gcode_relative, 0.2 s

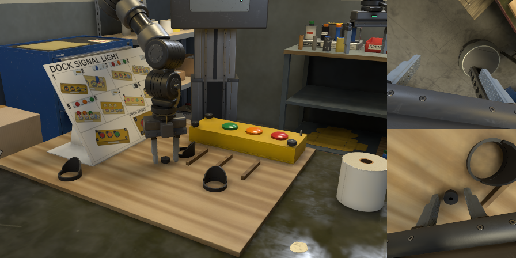R 594 -175 27, 0 0 -100, -24 97 0, 46. L 322 462 284, 0 0 -100, 0 -100 0, 110. Base. Camera 1537 -103 458, -94 1 -34, 1 100 0

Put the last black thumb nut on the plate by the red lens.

T1 G91 G1 X0.1 Y-0.6 Z0.3
